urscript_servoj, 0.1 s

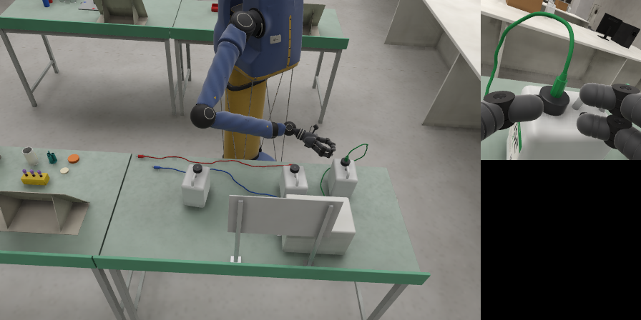R joints 61 53 -109 121 42 -31 125, 760 -99 220, 86 48 -17, 51 -81 30, 31, tips 0 -27 158, 15 26 160, -15 26 160. Torso joints 932. Base. Camera 1556 -1356 1577, -54 43 -73, 58 81 5
servoj([1.0646, 0.9295, -1.9109, 2.1164, 0.7385, -0.5426, 2.1884])
rq_move(204)
set_thumb([0.000, -0.027, 0.158])
set_index([0.015, 0.026, 0.160])
set_middle([-0.015, 0.026, 0.160])
set_torso([0.932])
set_base([0.000, 0.000, 0.0000])

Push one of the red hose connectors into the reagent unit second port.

servoj([1.1453, 0.9862, -1.9603, 2.1914, 0.5942, -0.6242, 1.9761])
rq_move(203)
set_thumb([0.000, -0.028, 0.158])
